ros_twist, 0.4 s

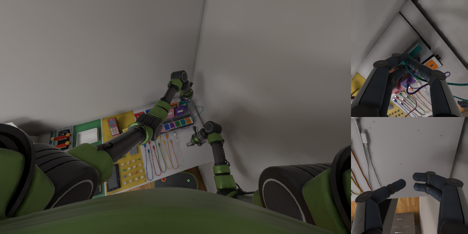R 359 -123 73, 0 0 -100, 35 -94 0, 13, tips 0 -15 129, 12 15 131, -12 15 131. L 651 -33 180, 20 9 -98, -47 -86 -17, 0, tips 0 3 142, 12 -8 147, -12 5 142. Base. Head 3 62. Camera 97 2 953, 47 2 -88, 5 -100 0

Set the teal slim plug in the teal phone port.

right_twist: {linear: {x: 0.000, y: -0.001, z: 0.000}, angular: {x: 0.00, y: 0.00, z: 0.00}}
right_gripper: {position: 0.013}
right_thumb: {thumb_x: 0.000, thumb_y: 0.000, thumb_z: 0.000}
right_index: {index_x: 0.000, index_y: 0.000, index_z: 0.000}
right_middle: {middle_x: 0.000, middle_y: 0.000, middle_z: 0.000}
left_twist: {linear: {x: 0.002, y: 0.001, z: -0.020}, angular: {x: 0.00, y: 0.00, z: 0.00}}
left_gripper: {position: 0.000}
left_thumb: {thumb_x: 0.000, thumb_y: 0.002, thumb_z: 0.004}
left_index: {index_x: 0.000, index_y: 0.000, index_z: 0.000}
left_middle: {middle_x: 0.000, middle_y: 0.000, middle_z: 0.003}
cmd_vel: {linear: {x: 0.000, y: 0.000}, angular: {z: 0.000}}
head: {pan: 0.00, tilt: 0.00}
